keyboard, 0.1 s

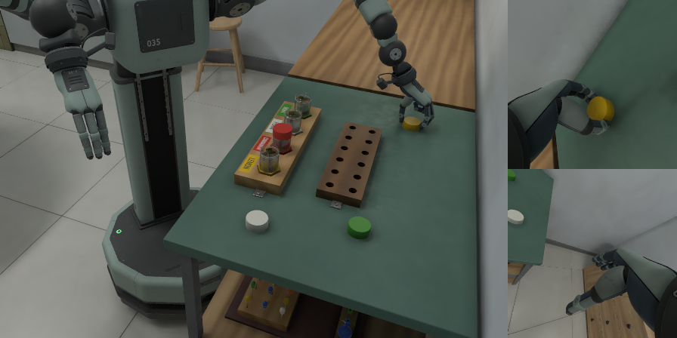R -259 435 650, 0 100 0, 49 0 -87, 81, tips 13 -10 103, 18 89 104, 3 90 105, -11 90 102. L 458 649 1073, 0 100 0, -90 0 45, 41, tips 13 -12 105, 20 -66 106, 5 -65 105, -9 -34 55. Base. Camera 667, 2 61 79, 100 -3 0

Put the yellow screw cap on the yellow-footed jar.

L> a4 r9 s2 x16 thumb 0 -4 -2 index -1 4 0 middle 0 2 -1 ring 0 0 -1
